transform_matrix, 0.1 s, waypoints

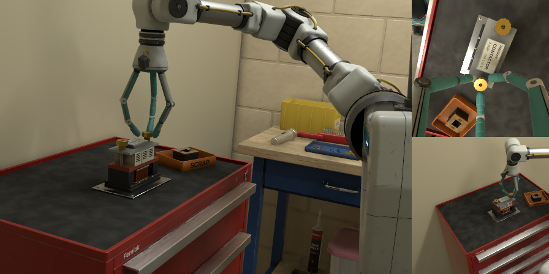R 555 -273 120, 0 0 -100, 93 -37 0, 32, tips 0 -22 199, 20 12 199, -20 11 199. Base. Camera 154 866 392, 22 -95 -22, -97 -24 7
matrix: 0.372 0.928 -0.003 0.555 0.928 -0.372 0.004 -0.273 0.002 -0.004 -1.000 0.120; gripper: 0.032; thumb: 0.000 -0.022 0.199; index: 0.020 0.012 0.199; middle: -0.020 0.011 0.199
base: 0.000 0.000 0.000

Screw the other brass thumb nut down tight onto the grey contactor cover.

matrix: -0.130 0.992 -0.006 0.555 0.992 0.130 0.002 -0.273 0.003 -0.005 -1.000 0.120; thumb: 0.000 -0.023 0.199; middle: -0.020 0.012 0.199
base: 0.001 0.000 0.000
